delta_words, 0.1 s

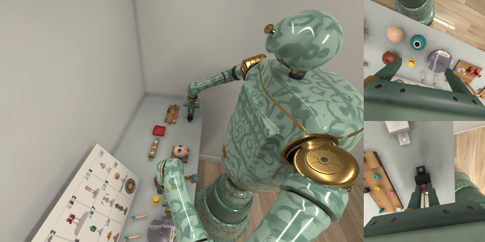R 103 781 885, 0 100 -1, 99 0 -15, 17. L -10 670 252, 1 100 0, -1 0 -100, 110. Base. Camera 1675, 4 70 72, 100 -5 0

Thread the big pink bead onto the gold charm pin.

R down 2 open 14 L right 0 B500500500
